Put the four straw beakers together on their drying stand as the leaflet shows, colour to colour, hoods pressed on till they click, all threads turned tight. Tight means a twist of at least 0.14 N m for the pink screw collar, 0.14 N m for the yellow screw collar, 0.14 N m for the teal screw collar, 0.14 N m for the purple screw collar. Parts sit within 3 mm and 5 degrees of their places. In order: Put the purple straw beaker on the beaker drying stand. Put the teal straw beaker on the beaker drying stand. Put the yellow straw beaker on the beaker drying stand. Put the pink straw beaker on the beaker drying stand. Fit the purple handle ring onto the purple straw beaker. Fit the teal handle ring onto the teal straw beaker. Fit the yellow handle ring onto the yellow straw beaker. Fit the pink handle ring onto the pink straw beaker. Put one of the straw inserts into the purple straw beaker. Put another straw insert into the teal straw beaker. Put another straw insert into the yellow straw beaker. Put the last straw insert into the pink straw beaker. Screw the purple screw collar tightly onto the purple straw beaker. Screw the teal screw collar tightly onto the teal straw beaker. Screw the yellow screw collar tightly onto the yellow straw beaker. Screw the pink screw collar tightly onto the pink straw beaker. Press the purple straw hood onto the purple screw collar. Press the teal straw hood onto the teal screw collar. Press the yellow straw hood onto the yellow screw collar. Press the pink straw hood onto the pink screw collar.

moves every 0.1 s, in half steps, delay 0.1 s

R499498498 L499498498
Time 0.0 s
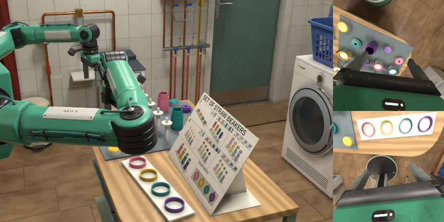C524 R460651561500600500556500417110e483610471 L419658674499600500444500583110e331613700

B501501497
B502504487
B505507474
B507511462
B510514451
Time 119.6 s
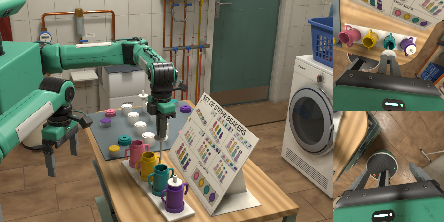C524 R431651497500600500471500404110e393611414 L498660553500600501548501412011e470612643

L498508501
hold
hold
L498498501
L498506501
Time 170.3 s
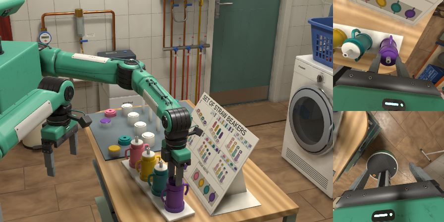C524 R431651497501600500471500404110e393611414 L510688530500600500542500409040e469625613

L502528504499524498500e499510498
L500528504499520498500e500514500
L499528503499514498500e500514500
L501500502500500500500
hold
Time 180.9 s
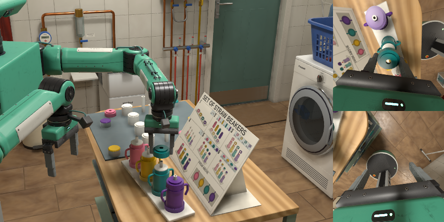C524 R431651497500600500471500404110e393611413 L498675553499600500400499505056e470620642

L498522501
L496536502
L496544502
L498540501
L498528501
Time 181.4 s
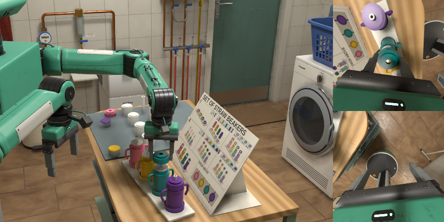C524 R431651497500600500471500404110e393611413 L498682553499600500400499505056e470624642

L498520501
L499516503
L499514503
L497514504
L496514502
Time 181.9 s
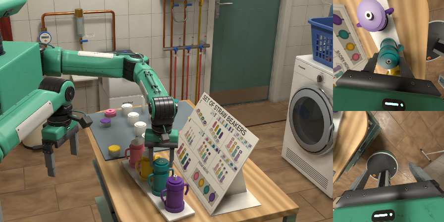C524 R431651497500600500471500404110e393611413 L498689553499600500400499505056e470628642

L499516503
hold
L499508503
hold
hold
L499510503499516498500
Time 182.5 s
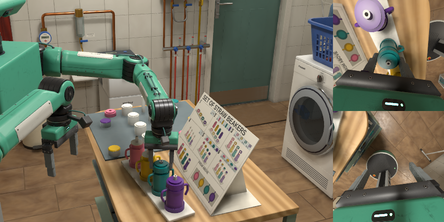C524 R431651497501600500471500404110e393611414 L498690553499600500400499505056e470629642

L499510503499536498500e500498500
L499510503500562500500e501494497
L499510503500584500500
L499510503500602500500
L499510503500610500500
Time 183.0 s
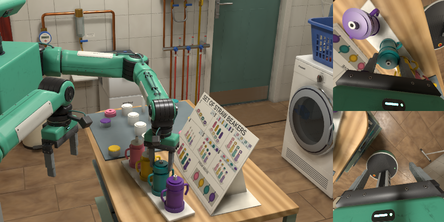C524 R431651497501600500471500404110e393612414 L498690553499600500414499551056e470627642

L499510503499616498500e501496497
L499510503499618498500
L499510503500616500500
L499510503502618499500e500500496
L499510503501616497500e500500496
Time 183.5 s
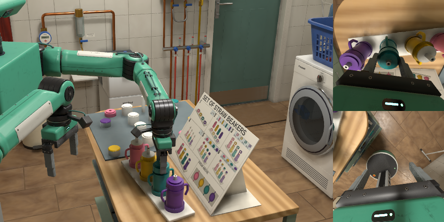C524 R431651497501600500471500404110e393612414 L498690553499600501489499599056e470626641

L499510503499616498500e501498497
L499510503500616500500e501498497
L499510503502618499500
L498510501502618499500
L499510503502618499500e500500496
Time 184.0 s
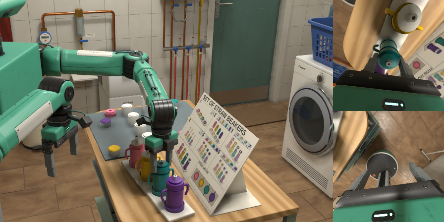C524 R431651497501600500471500404110e393612414 L498690553500600501586500552056e470625641

L499510503501616497500e499502498
L499510503501618497500e500500500
L496510502501618497500e501502497
L496510502501616497500e500500500
L499510503500616500500
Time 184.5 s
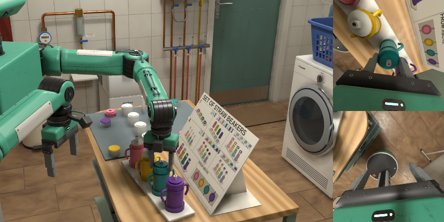C524 R431651497501600500471500404110e393611414 L498690553501600500588499453056e470624641

L497510504500616500500
L497510504499616498500e500506500
L496510502499616498500e500502500
L496510502499618498500e501500497
L496510502499618498500
